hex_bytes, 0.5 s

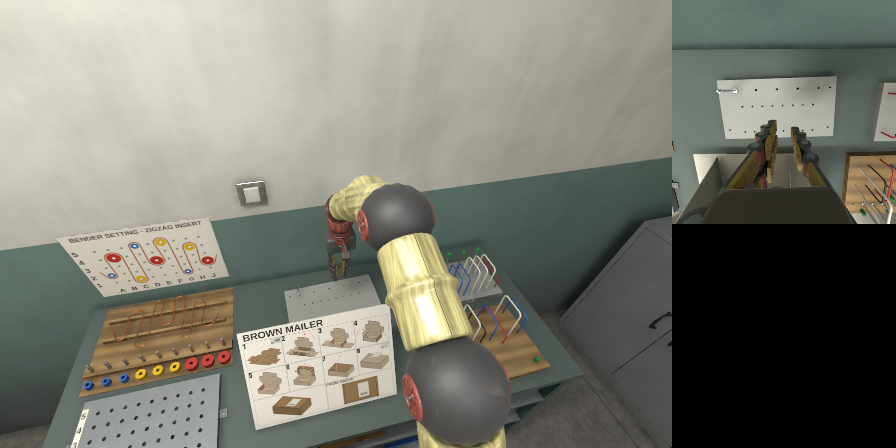R 12 837 688, -1 100 0, 97 1 26, 22. Base. Camera 1897, 0 67 74, 100 0 0

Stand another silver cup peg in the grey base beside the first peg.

447C8C800800800800D55800800800
